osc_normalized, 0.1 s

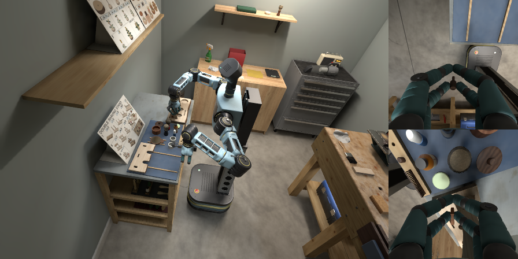R 421 -103 137, -3 -11 -99, 94 -35 1, 0, tips 18 -5 127, 19 5 127, -19 7 131, -19 -10 131. L 261 418 219, 0 1 -100, 0 -100 -1, 0, tips 19 6 130, 19 -7 130, -19 -13 131, -19 12 131. Base. Camera 229 1178 1155, 1 -74 -67, -99 -11 11

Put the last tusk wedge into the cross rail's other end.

[0.027, -0.020, -0.019, -0.009, 0.020, 0.118, 1.00, 0.000, -0.037, 0.025, 0.000, 0.057, 0.044, 0.000, 0.056, 0.044, 0.000, -0.056, 0.044, 0.000, 0.000, 0.000, 0.000, 0.000, 0.000, 1.00, 0.000, 0.000, 0.000, 0.000, 0.000, 0.000, 0.000, 0.000, 0.000, 0.000, 0.000, 0.000, 0.000, 0.000, 0.000]
